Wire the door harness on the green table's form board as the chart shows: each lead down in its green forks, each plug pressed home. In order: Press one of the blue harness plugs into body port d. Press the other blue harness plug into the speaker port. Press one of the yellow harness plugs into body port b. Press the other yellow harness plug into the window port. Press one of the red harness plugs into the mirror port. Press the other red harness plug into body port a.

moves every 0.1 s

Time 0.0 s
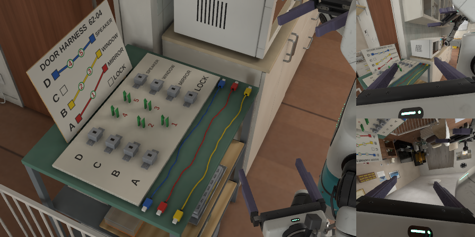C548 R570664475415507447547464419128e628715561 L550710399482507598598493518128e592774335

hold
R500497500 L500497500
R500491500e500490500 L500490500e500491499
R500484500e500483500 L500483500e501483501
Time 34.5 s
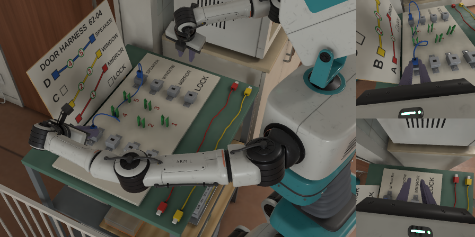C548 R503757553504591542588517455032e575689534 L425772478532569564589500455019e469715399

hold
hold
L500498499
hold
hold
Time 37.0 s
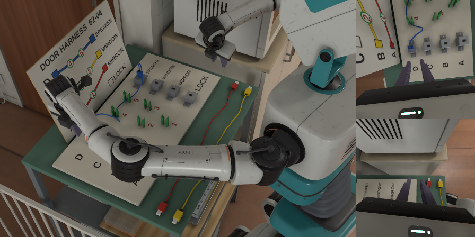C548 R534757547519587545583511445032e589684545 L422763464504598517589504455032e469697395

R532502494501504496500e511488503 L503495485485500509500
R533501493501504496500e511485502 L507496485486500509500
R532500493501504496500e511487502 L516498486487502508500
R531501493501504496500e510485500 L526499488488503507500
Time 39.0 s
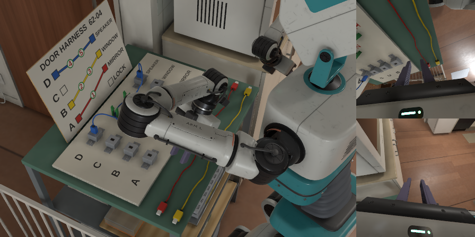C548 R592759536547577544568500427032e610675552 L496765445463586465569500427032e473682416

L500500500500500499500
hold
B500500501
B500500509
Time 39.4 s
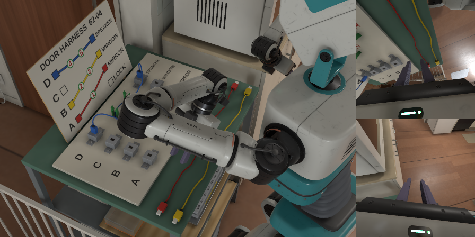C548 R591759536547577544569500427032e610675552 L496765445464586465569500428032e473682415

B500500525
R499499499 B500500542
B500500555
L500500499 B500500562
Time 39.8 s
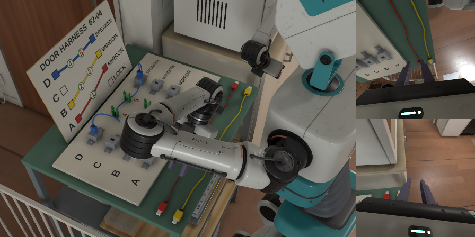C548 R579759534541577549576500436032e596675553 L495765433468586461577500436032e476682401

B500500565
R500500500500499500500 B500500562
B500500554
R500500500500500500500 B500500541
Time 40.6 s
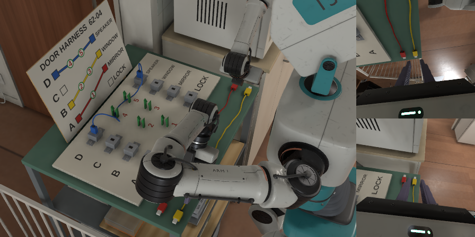C548 R557759527529577557589500455032e568675549 L497765410478586455589500455032e486682374

hold
hold
hold
R501506502 L500504499498500501500
R503513505501500499500 L499509497496500502500
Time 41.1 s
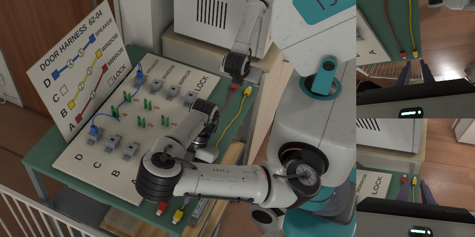C548 R557760527529577558589500455032e568676549 L497765409477586454589500455032e486683375

R505524510503500498500 L498516495492500504500
R505533512504500498500 L498522494489500506500
R505535512503499499500 L498524494489500506500
R504532510503499499500 L498523495491500505500
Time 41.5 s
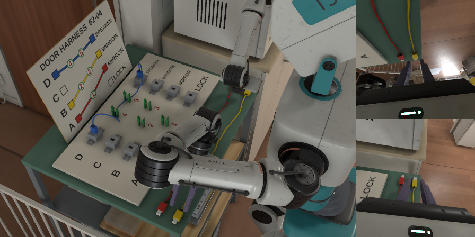C548 R559773532531573561589499455032e564684549 L496774407471576442589500455032e484689387

R503524505 L499519497494500503500
R501517502501500500500 L500514498496500502500
R501510501 L500509499
R500506500 L500506500
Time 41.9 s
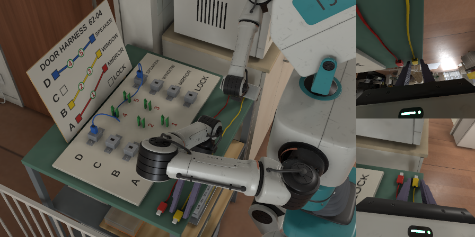C548 R560781534532571563590500455032e561690549 L496781406469571437590500456032e484695393

R500503499500500500500 L500503500500500500500
R500501500 L500501500
hold
R500500500500500500468 L500500500500501500468
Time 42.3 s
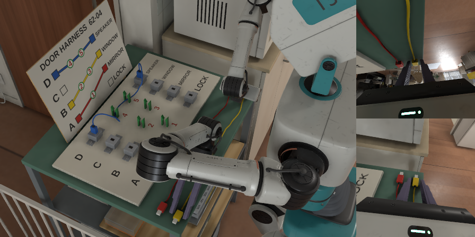C548 R560782534532571563589500455032e561690548 L496782406469571436590500456032e484695394

hold
L500500500500500500500
hold
hold
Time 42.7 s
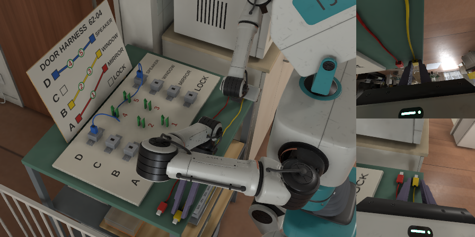C548 R560782534532571563590500455032e561691548 L496782406468571437589500455019e484695394

hold
hold
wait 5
L500501501
hold
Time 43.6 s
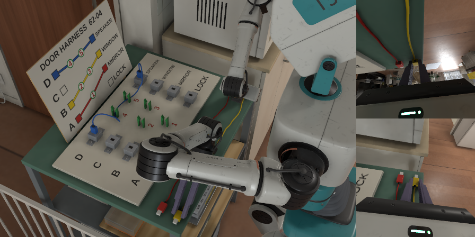C548 R560782534532571563590500455019e561691548 L496782406468571437589500455019e484695394

hold
R500493500 L500494500
R500485501 L499487501e501487497
R498476502 L497477501501500500500e505473500
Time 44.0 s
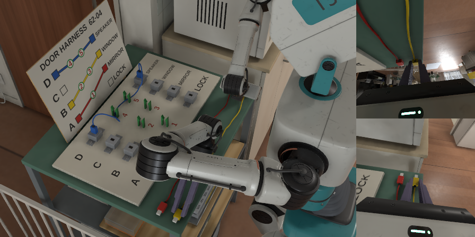C548 R560779534531571563590500455019e562688549 L496779406468571437589500455019e484693393

R493469504500499500500 L496470502501499501500e506467497
R486465508500499501500 L492465504501498501500e507466493
R478464512500498501500 L486464506502498501500e510464492
R469469517499498501500 L480470509503497502500e509471491
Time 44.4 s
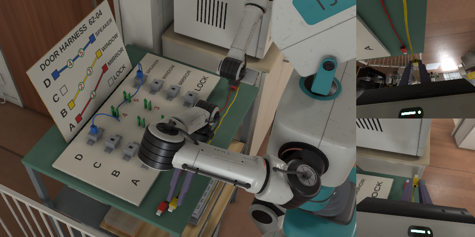C548 R554764537529572563590501457019e568679551 L492764408469572438590502457019e488677390

R461478521499497502500 L477478511503496503500
R456487523498496502500e503492498 L474487514504496504500
R453493524498495503500 L472493515505496504500
R451497524498494503500 L471497515505496504500
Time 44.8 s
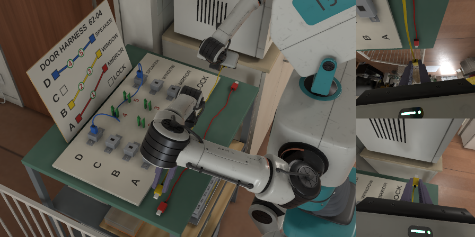C548 R535757547525575562592501462019e570675550 L481758414469574441593509463019e489673388

R449500524498494503500 L471500515504497504500
R449501524499495503500 L471501516504497505500
R449501524498494503500 L472501516505496505500
R449502523498494503500 L472501516505496504500
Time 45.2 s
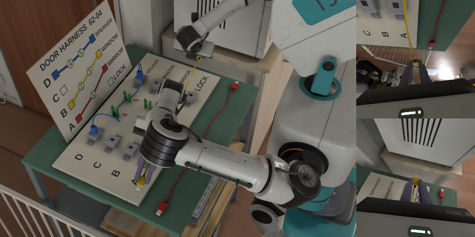C548 R516757556519577561594503467019e564679548 L470758420468576443594516469019e489675390

R450502523498495504500 L472501517505497504500
R452503523498495503500 L474502517504497504500
R456504522498494503500 L477503516504497504500
R462507520499495503500 L481505515504497504500
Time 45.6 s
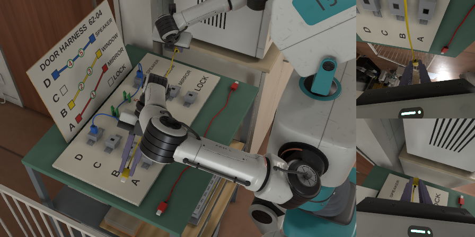C548 R493758567511581558597505475019e556684542 L457759428467578447594524477019e488678395

R469509517499496502500 L486508513503498503500
R478513513499496502500 L492512511502499502500
R486517510 L496516508501499501500
R493520506 L498518504501499501500
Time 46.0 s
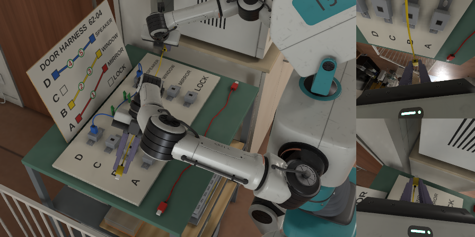C548 R483763573507582557598507479019e551691538 L453764433466579448594527480019e488682399

R497521502 L499520501
R499520499 L498520500
R501518497 L498518498500501500500
R502515495500501500500 L496514496500502500500
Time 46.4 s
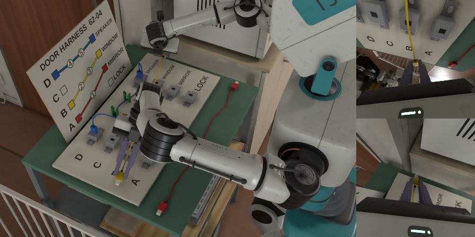C548 R482771574506582557598507479019e550696537 L452771433466579448594528481019e487687401

R504511492500502500500 L494511494500502500500
R505507489500503500500 L491507493500503500500
R505504487500503500500 L489504493501503500500
R501502485499504501500 L491501498501502499500
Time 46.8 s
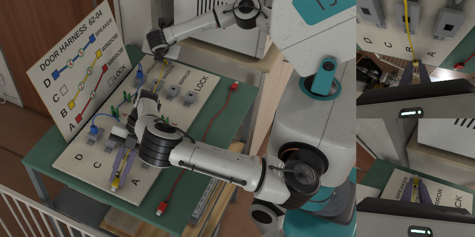C548 R484775569508582557597507476019e550697537 L448776430464579450593528477019e486688398

R496499485499504503500 L494499507502500498500
R491496484498504505500 L498496519503497497500
R486492482497505508500 L502493529504495496500
R483490480494505508500 L505491535507494495500
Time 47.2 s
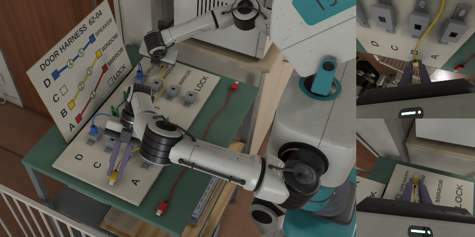C548 R481774563507583555595512470019e548696534 L447774435468582452595525480019e487690403

R483491478491504508500 L507490538510494494500
R487492476488504507500 L508492536512495493500
R491493474485504505500 L509494532514497493500
R494494473483504503500 L509494529516498493500
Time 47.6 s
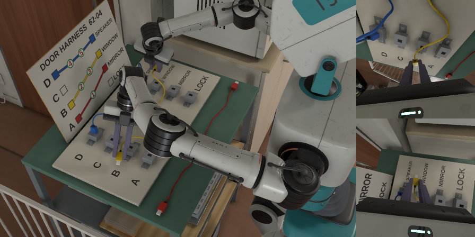C548 R475770553501591542590517461019e548695534 L450771451481591463598517492019e488691407

R496495472482504503500 L508494527517499493500
R496495473482504503500 L508495526517500493500
R496495474482503503500e502498504 L509495525517500494500
R497496475482502504500e505500509 L509496523517501494500
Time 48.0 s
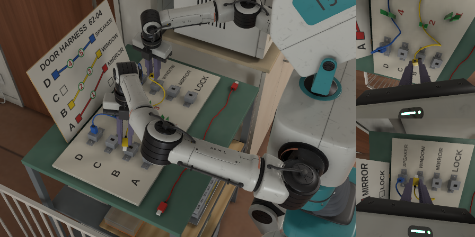C548 R473768539498599512587508451019e549694535 L454768464492599490600508496019e486691401

R497496478483502505500 L508496521517503494500
R498498482484501506500 L506497518517505496500
R498498484485500507500 L506498515517506497500
R498498486485499508500 L506498513517507497500
